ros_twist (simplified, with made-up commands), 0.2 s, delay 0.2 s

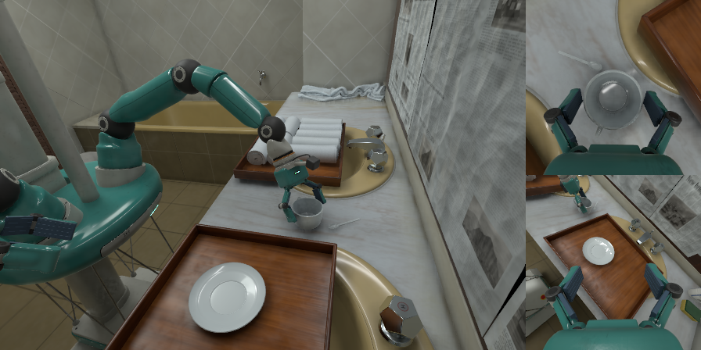R 477 -323 267, 69 47 -54, 70 -63 34, 96. L 720 63 37, 45 -33 -83, -58 -81 0, 96. Camera 796 -478 491, -28 81 -52, 96 28 -9

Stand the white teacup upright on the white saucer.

right_twist: {linear: {x: 0.000, y: 0.000, z: 0.000}, angular: {x: 0.00, y: 0.00, z: 0.00}}
right_gripper: {position: 0.096}
left_twist: {linear: {x: 0.003, y: 0.001, z: -0.003}, angular: {x: 0.00, y: 0.00, z: -0.02}}
left_gripper: {position: 0.096}
